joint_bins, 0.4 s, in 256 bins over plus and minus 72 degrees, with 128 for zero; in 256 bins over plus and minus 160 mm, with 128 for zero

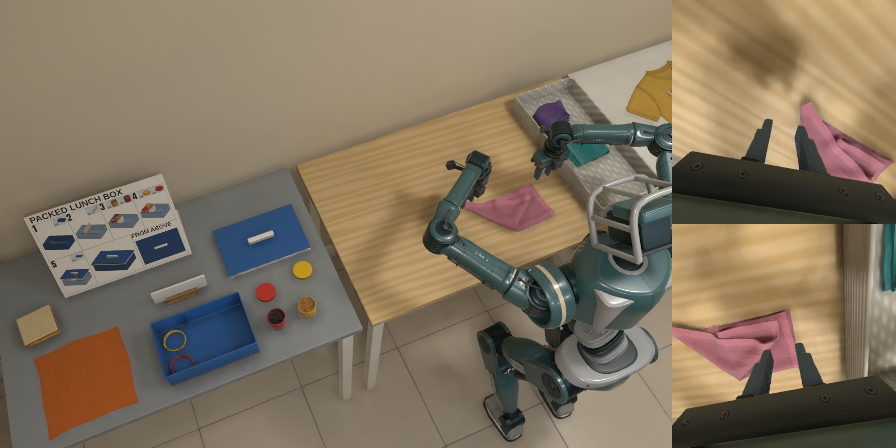R joints 108 28 -103 92 -74 85 -120, 480 -102 928, 0 0 -100, 3 -100 0, 32. L joints 99 37 -98 92 -82 88 -108, 497 171 895, -1 1 -100, 31 -95 -1, 32. Torso joints 299. Base. Camera -409 993 2601, 49 -19 -85, -38 -93 -1

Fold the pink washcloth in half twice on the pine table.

126 126 127 126 126 126 130 73 127 123 126 122 129 127 185 75 129 128 128 128
